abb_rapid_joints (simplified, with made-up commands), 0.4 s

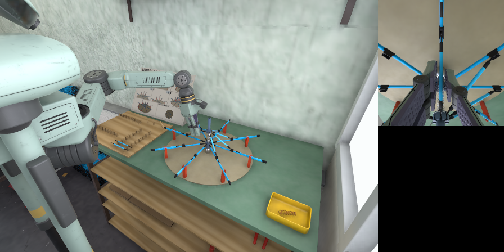R joints -47 102 84 110 70 77 27, 682 -141 98, 1 -28 -96, 100 1 0, 11. Torso joints 598. Base. Camera 25 -530 562, 73 48 -50, 54 -84 -1
MoveAbsJ [-47.3,101.8,83.5,110.1,69.8,77.2,26.6], v10, fine, tool0;
g_MoveTo 11.1;
Set_torso [597.6];
Set_base [0.0,0.0,0.0];

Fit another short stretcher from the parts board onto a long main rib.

MoveAbsJ [-47.3,102.4,82.6,109.7,68.9,78.0,26.7], v20, fine, tool0;
g_MoveTo 14.0;
Set_base [-0.1,0.0,0.0];
